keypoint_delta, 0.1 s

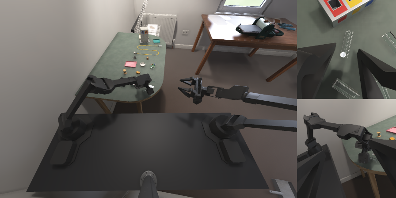R 186 427 382, -94 5 33, 34 9 94, 66. L -73 660 581, -32 86 41, 78 -1 63, 33. Camera 1494, 0 83 55, 100 0 0

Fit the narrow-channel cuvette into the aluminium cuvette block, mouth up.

R500500500 L502514498504500502497500496
